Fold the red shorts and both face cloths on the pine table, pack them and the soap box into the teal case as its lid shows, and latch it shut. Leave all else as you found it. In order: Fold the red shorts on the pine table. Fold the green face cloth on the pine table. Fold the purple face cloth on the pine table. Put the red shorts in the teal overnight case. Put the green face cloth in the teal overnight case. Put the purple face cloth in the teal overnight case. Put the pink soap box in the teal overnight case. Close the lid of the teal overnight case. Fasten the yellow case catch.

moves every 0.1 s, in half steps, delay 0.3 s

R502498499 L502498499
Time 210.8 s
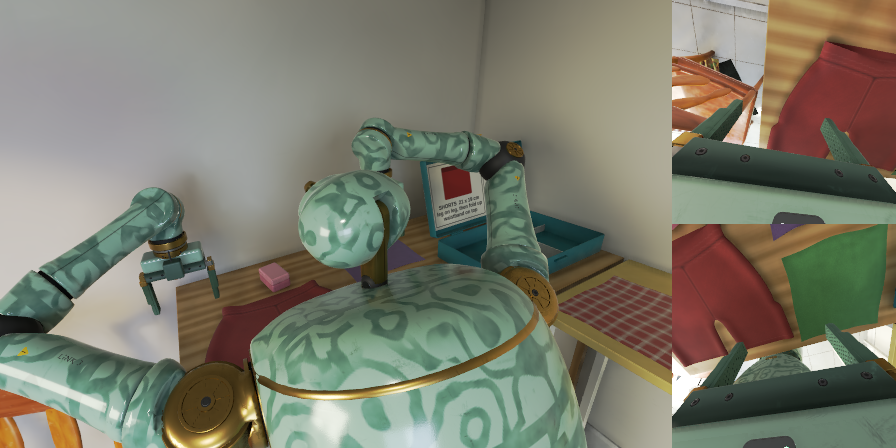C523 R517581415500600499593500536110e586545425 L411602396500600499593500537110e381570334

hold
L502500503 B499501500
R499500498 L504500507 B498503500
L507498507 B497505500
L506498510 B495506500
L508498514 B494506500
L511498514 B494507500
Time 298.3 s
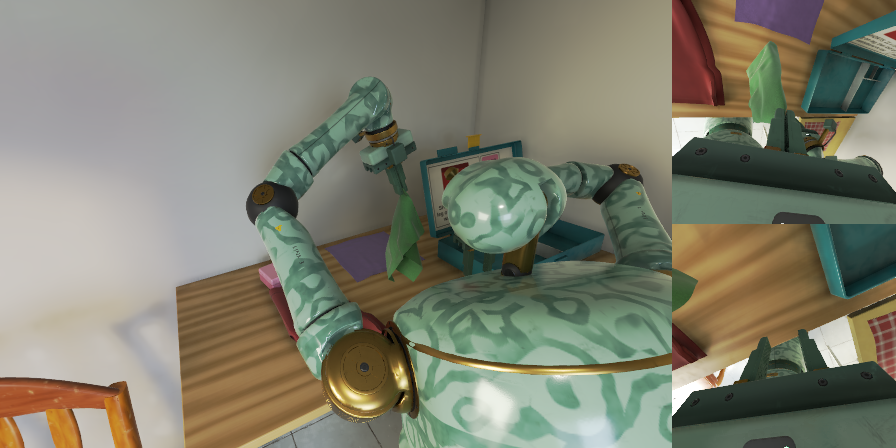C523 R575607415500600500598500520040e647561420 L533560432531594514586466539002e468547387

hold
hold
hold
hold
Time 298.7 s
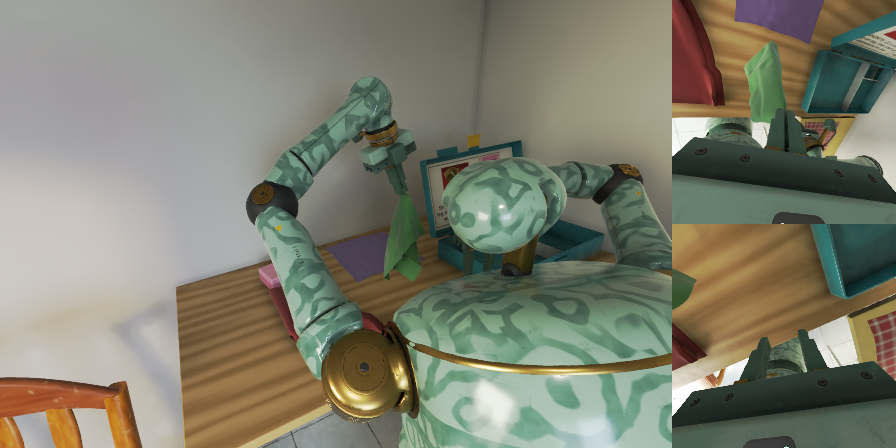C523 R575607415500600500598500520040e647561420 L533560432531594514586466539002e468547387

hold
hold
hold
hold
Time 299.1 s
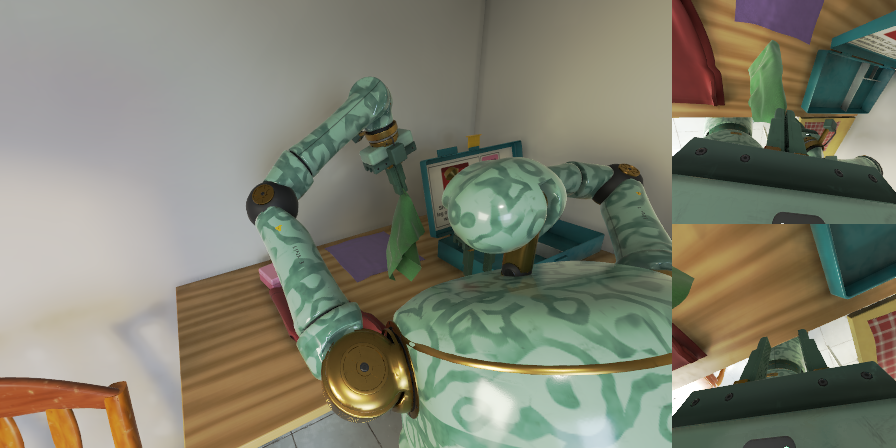C523 R575607415500600500598500520040e647561420 L533560432531594514586466539002e468547387

hold
hold
hold
hold
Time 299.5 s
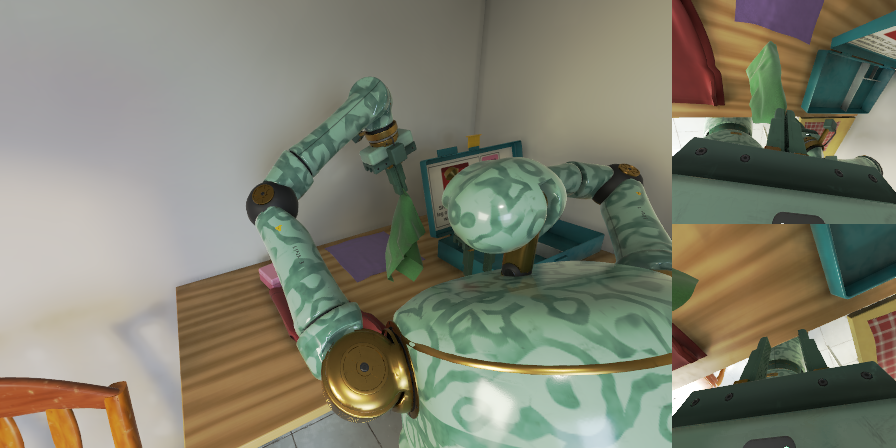C523 R575607415500600500598500520040e647561420 L533560432531594514586466539002e468547387

hold
hold
hold
hold
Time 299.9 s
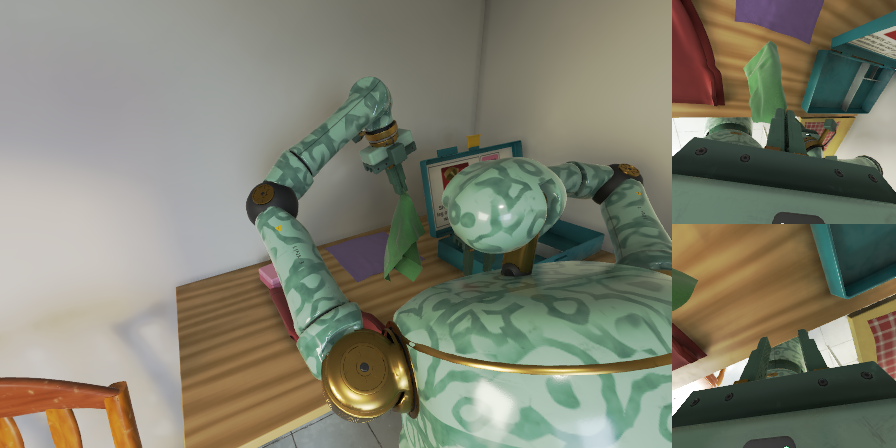C523 R575607415500600500598500520040e647561420 L533560432531594514586466539002e468547387

hold
hold
hold
hold
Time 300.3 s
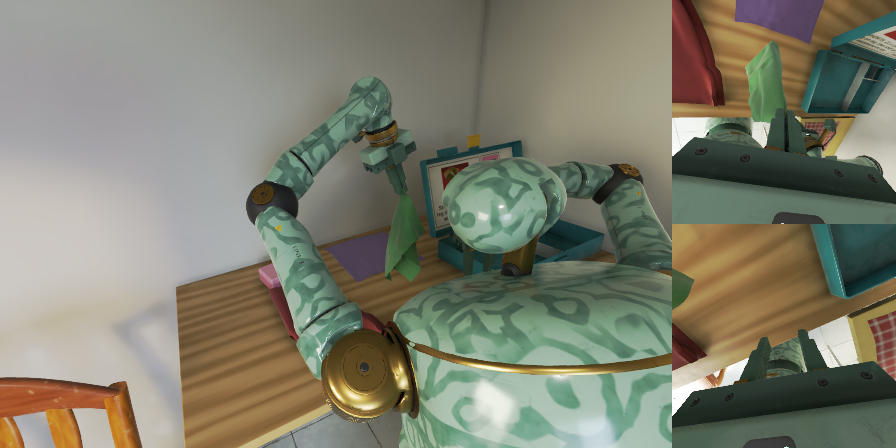C523 R575607415500600500598500520040e647561420 L533560432531594514586466539002e468547387

hold
hold
hold
hold
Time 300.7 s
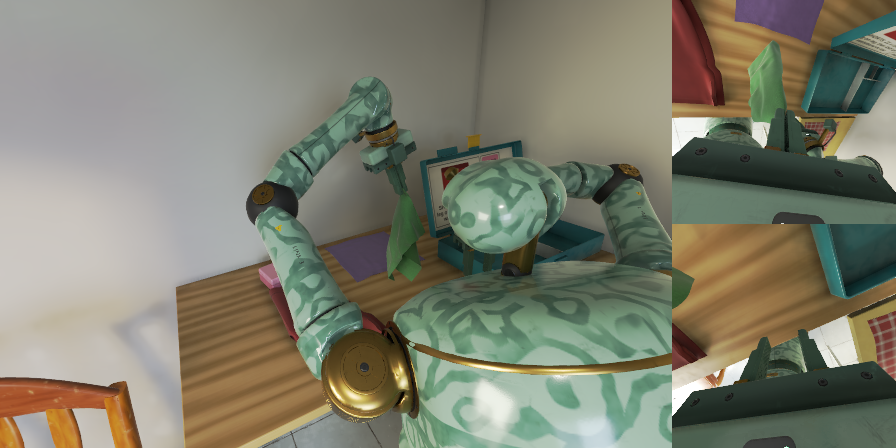C523 R575607415500600500598500520040e647561420 L533560432531594514586466539002e468547387

hold
hold
hold
hold
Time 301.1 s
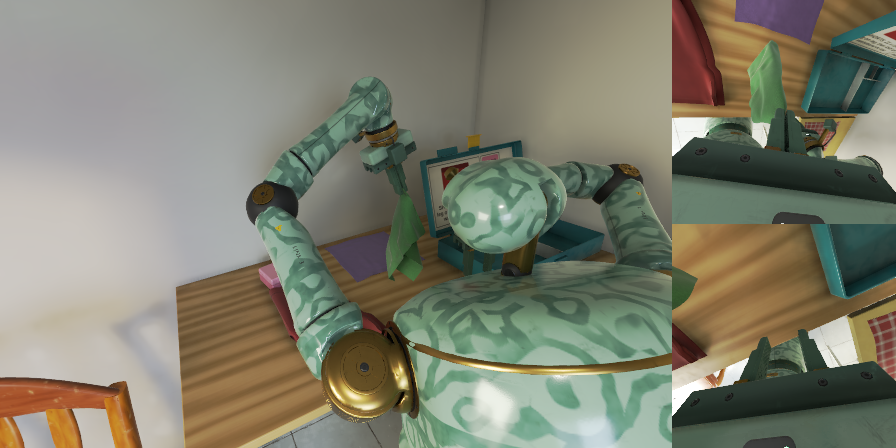C523 R575607415500600500598500520040e647561420 L533560432531594514586466539002e468547387

hold
hold
hold
hold
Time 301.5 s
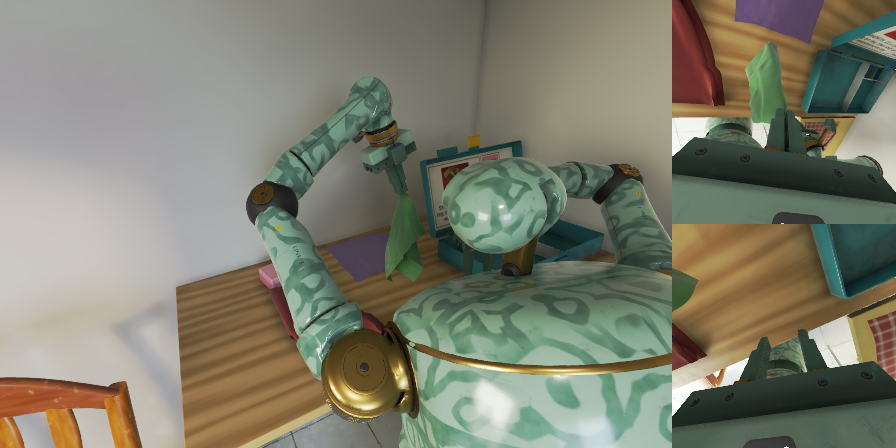C523 R575607415500600500598500520040e647561420 L533560432531594514586466539002e468547387

R500498504496508500500
R501494509489516502500
R501494513487518501500
R502494515488520503500
R502494515488520503500
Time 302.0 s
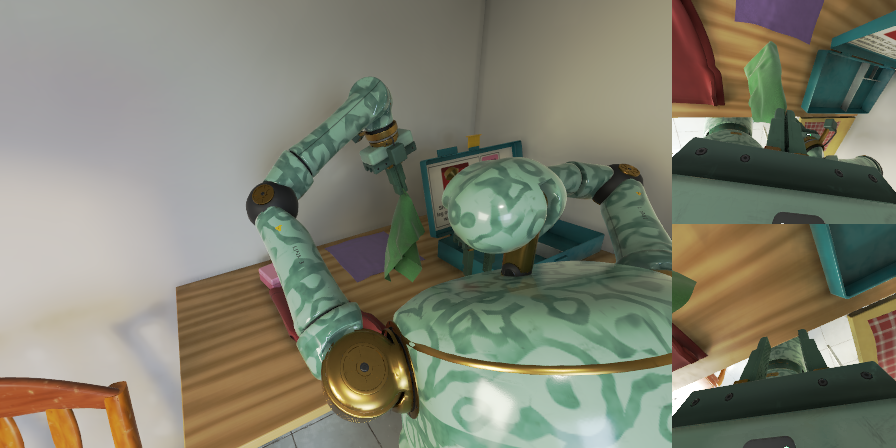C523 R575607415500600499598500518040e647561420 L533560432531594514586466539002e468547387

R500494516487522501500
R500494516487524501500
R500494516485524502500
R502494518483526503500
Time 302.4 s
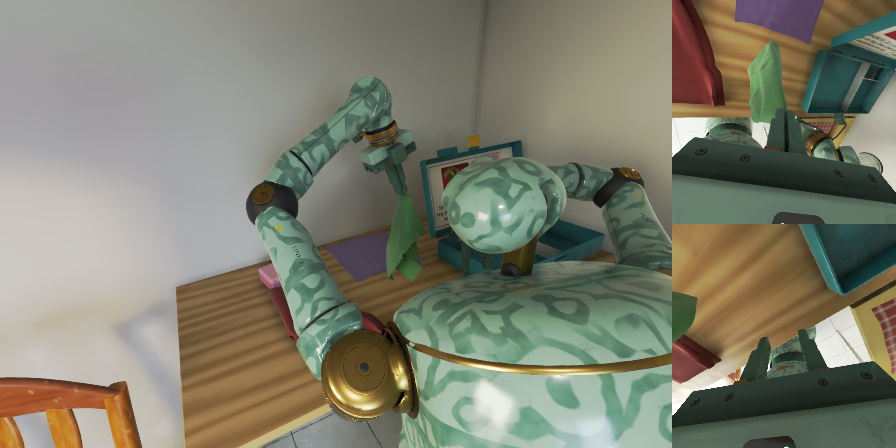C523 R576606418497599489600503503040e648563420 L533560432531594514586466539002e468547387

R500494519483526503500
R499496517485526502500
R499496517484528500500
R497496518482528502500
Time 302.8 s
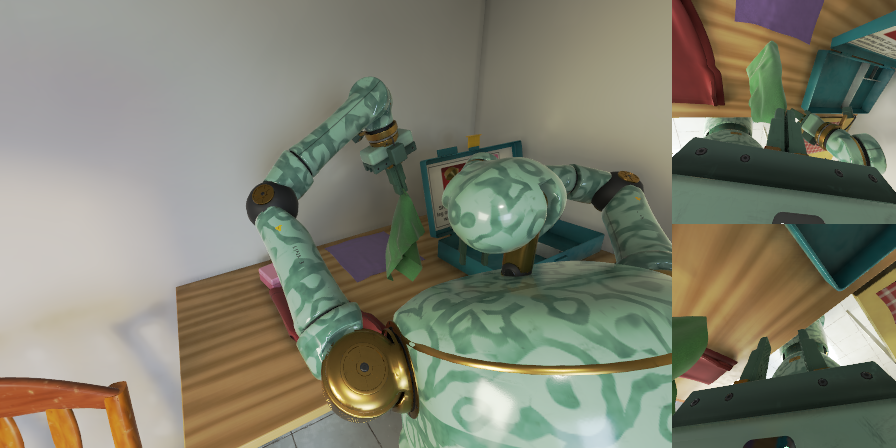C523 R576605422493597478599504484040e649566421 L533560432531594514586466539002e468547387

R497496518482528504500
R497496518484528508500
R494496518485526509500
R494498518484526512500
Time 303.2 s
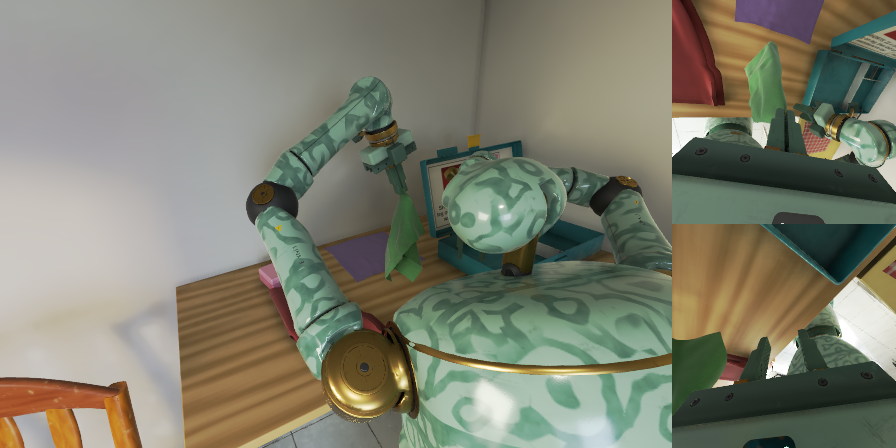C523 R575604427486594468593502463040e650569422 L533560432531594514586466539002e468547387

R493498519485526514500
R493498519486526516500
R492498517486526516500 L501498497
R493500516486524516500
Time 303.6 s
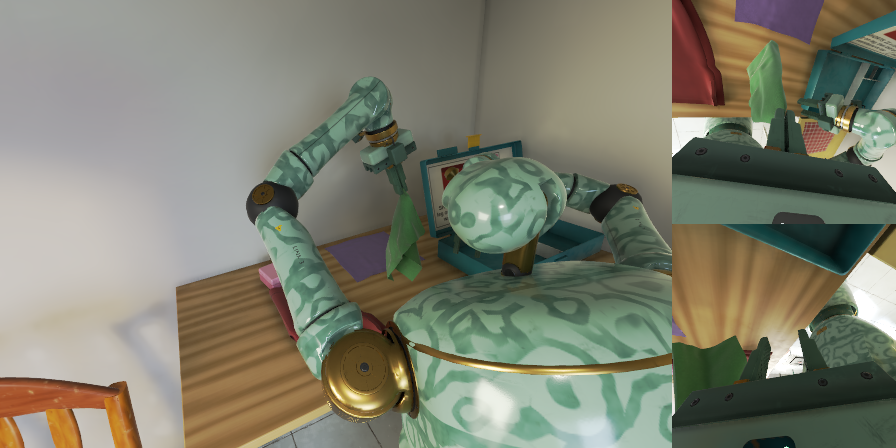C523 R574603431472587460584502445040e652574422 L533560432531594514586466539002e468547387

R493502516486524516500
R493500516488524515500
R493500516488522515500
R493502516488522515500
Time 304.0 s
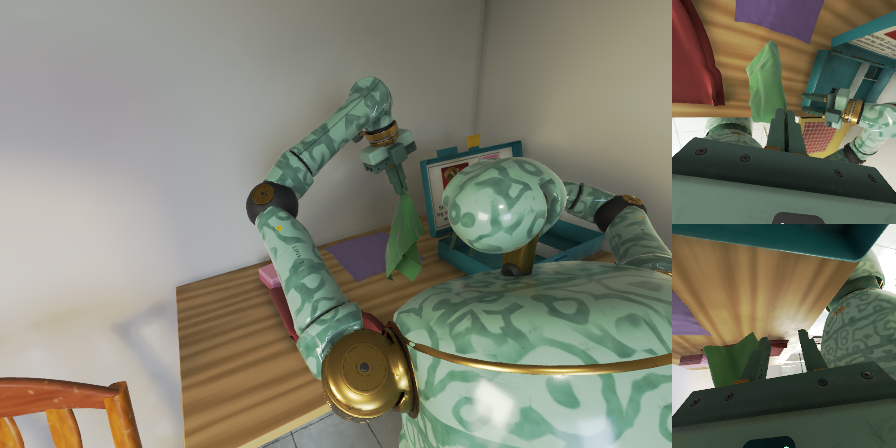C523 R572603435455579458571504430040e656580421 L533560432531594514586466539002e468546387

R493502516489522513500
R494502513489520513500
R495502510488518512500
R495502510490516511500
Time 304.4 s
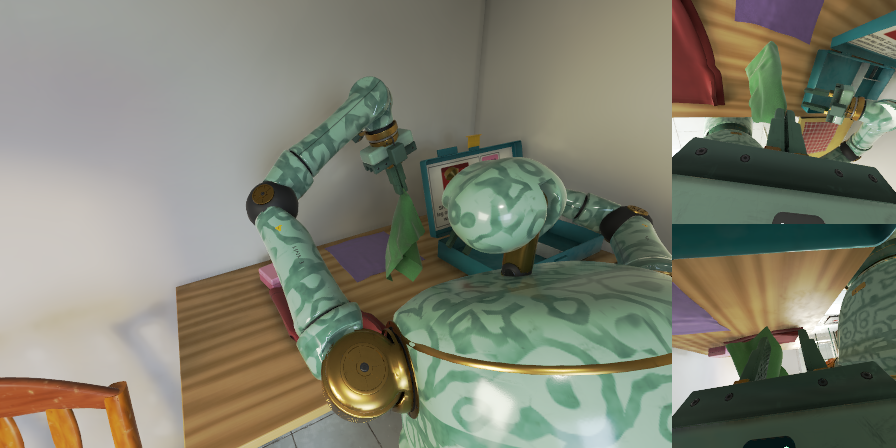C523 R571604439441570460559503420040e659587419 L533560432531594514586466539002e468546387

R495502510492516510500
hold
hold
R500498500
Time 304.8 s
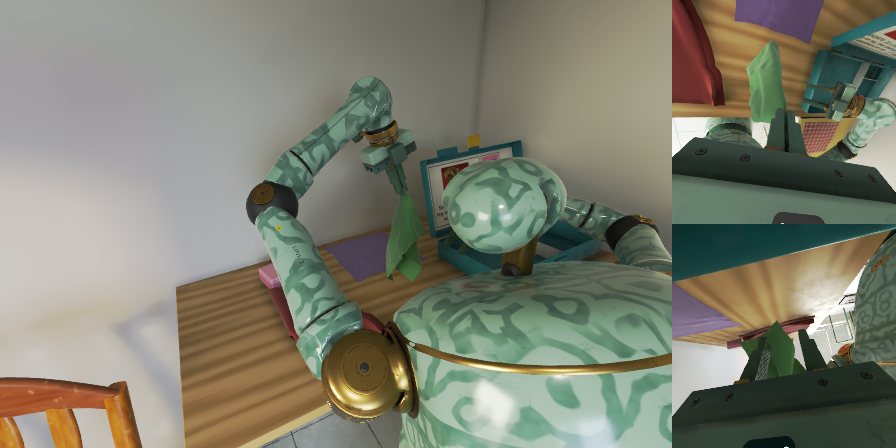C523 R570604442429560464545501411040e662591418 L533560432531594514586466539002e468546387

hold
hold
L499498498503506501500
L498498497506512501500
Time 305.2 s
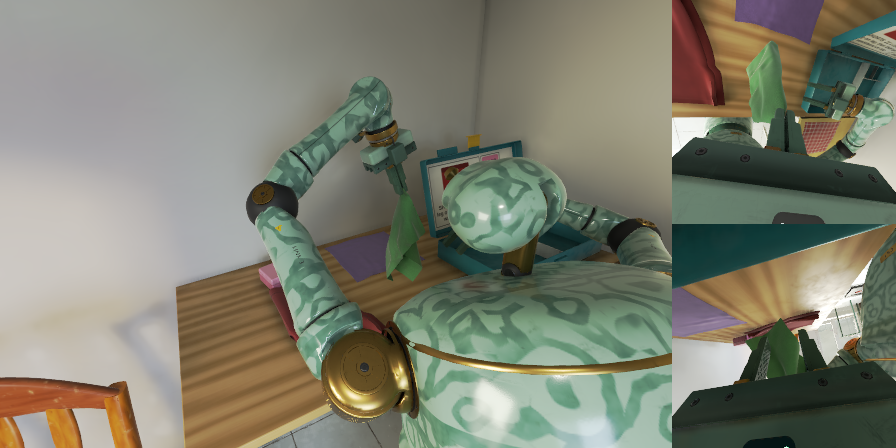C523 R569605443426558466542500409040e663593417 L533560432531594514586466539002e468546387

L498498497507516503500
L499498494507516503500
L499498494507518503500
L497498495508520505500
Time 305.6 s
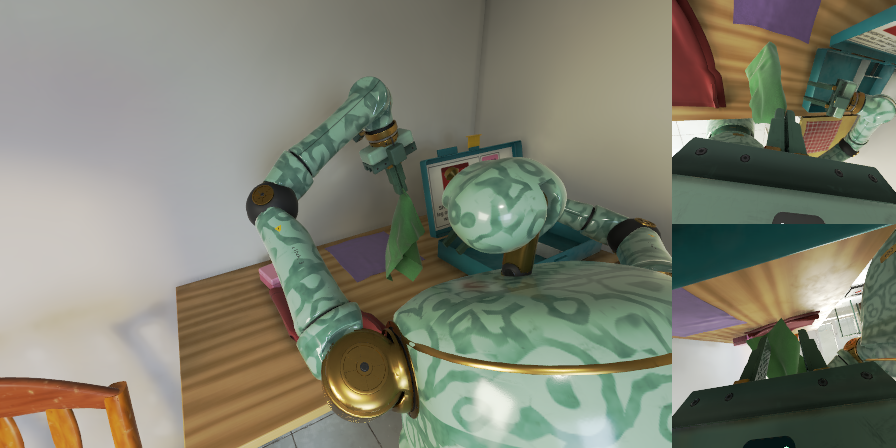C523 R569605443426558466542500409040e663593417 L533560432531594514587466534002e467547387

L498498497506520506500
L500498496508520505500
L499498494508522505500
L497498495508522505500
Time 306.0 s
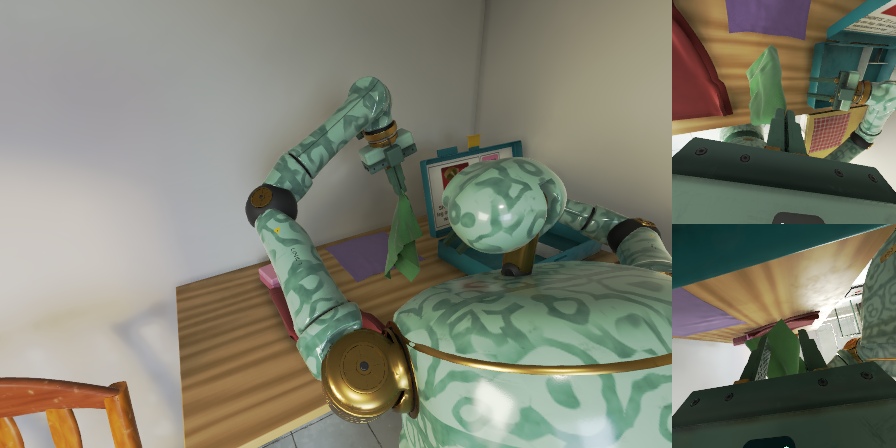C523 R569605443426558466542500409040e663593417 L533560431531594515592467520002e467548388

L497498495508522505500
L497498495509522506500e495500496
L497498495509524506500
L497496495509524504500e496492493
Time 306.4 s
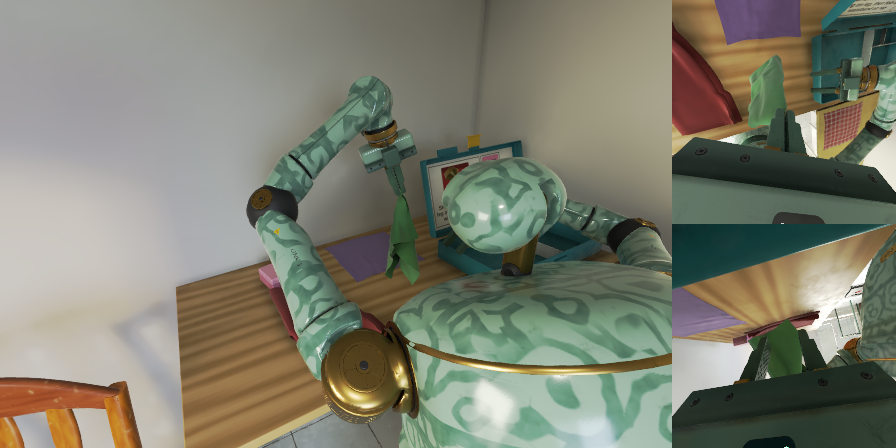C523 R569605443426558466542500409040e663593417 L532559430530594515595470503002e467549389

L497498495509524504500
L496498493508524505500e493496493
L499498494509524506500
L499496494509524506500
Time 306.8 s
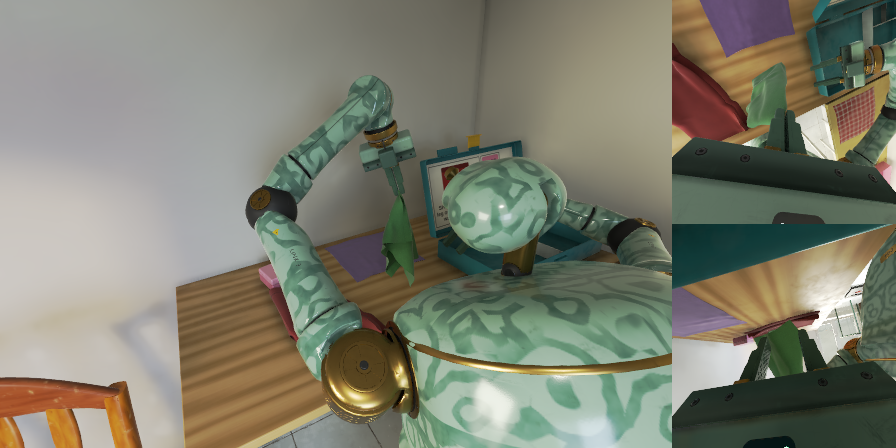C523 R569605443426558466542500409040e663593417 L532559429529594516595474484002e466548388

L497498495508526505500e496500498
L497498495508524505500
L496498493510524505500
L499498494510524505500
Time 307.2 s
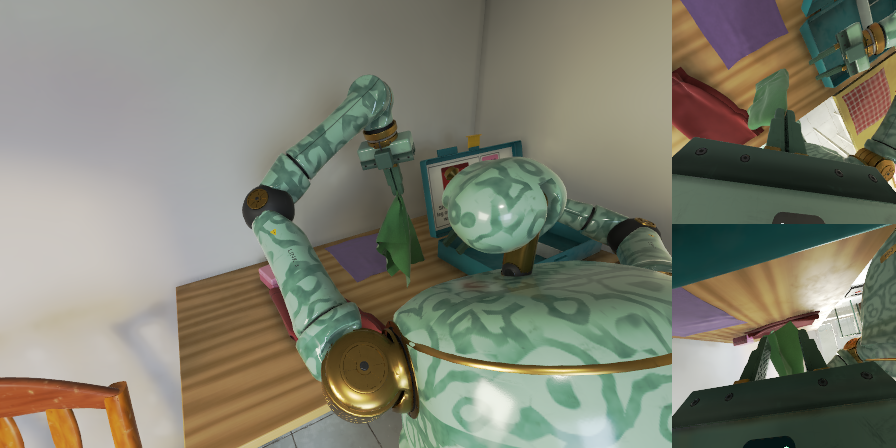C523 R569605443426558466542500409040e663593417 L531559428528594517592479465002e466548387

L497498495508522505500
L497498495508522505500
L499498494508522505500
L498498497508522505500
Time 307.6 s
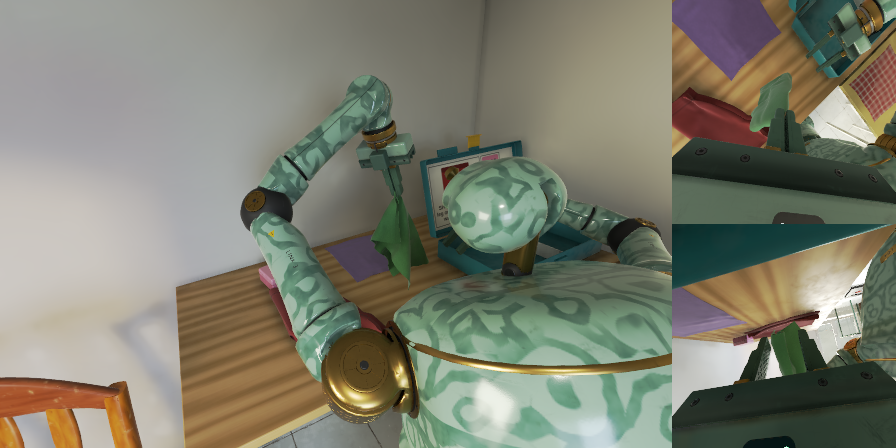C523 R569605443426558466542500409040e663593417 L530559428528594519584486448002e465549387

L498498497508520505500e497502499
L499498494508518505500
L499496494507518503500
L498498497505518504500
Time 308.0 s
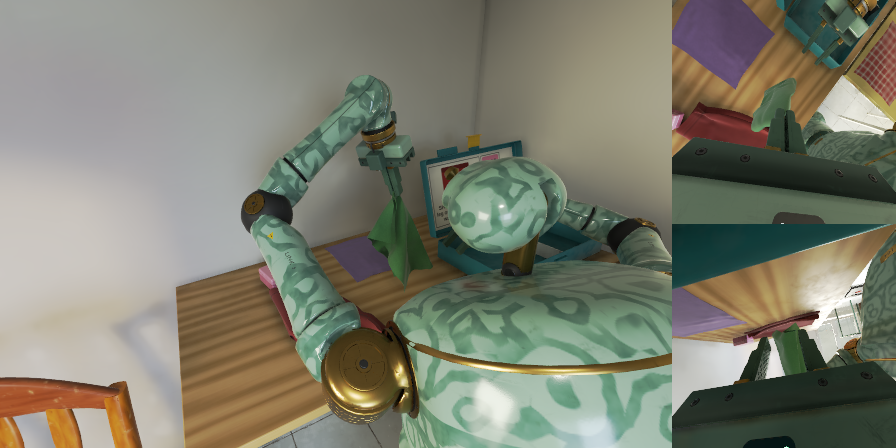C523 R569605443426558466542500409040e663593417 L530559427528594519576491435002e464550388

L498498497505516504500
L500498496505514504500e495500496
L500498496504508502500
hold
